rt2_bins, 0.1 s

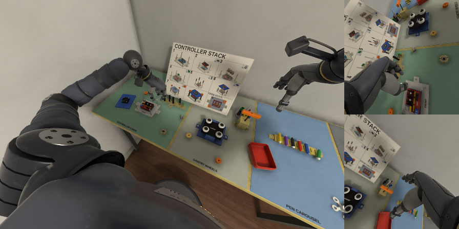R 524 -158 1093, 0 0 -100, 100 0 0, 96, tips 15 -12 123, 21 106 124, 4 106 125, -13 107 122, -28 104 102. L 465 299 921, -10 13 -99, -60 78 16, 14, tips 14 -26 124, 15 -67 126, 6 -44 74, -10 -40 66, -22 -39 59. Head 27 53. Camera 116 34 1362, 53 27 -80, 45 -89 0

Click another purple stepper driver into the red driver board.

0 128 128 128 128 128 128 0 128 128 128 128 128 128 128 128 128 128 128 128 128 128 128 128 120 127 128 128 105 220 128 128 128 128 128 128 128 128 128 128 128 128 128 128 128 128 128
